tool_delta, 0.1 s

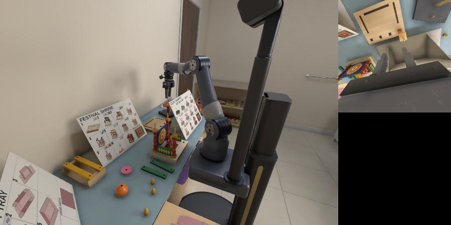R 3 368 1211, -1 100 0, 44 1 90, 42. Base. Camera 632, 1 39 92, 100 -3 0

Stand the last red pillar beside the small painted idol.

R513531531500500500500 B500500500
